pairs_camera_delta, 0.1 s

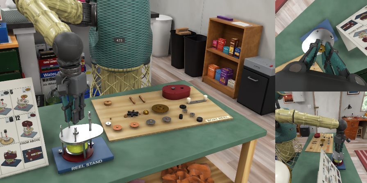R -205 78 920, -2 90 43, -91 -19 38, 16. Camera 631, 2 -91 -42

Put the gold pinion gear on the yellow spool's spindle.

position x=+0 y=+2 z=+1 grip=-8
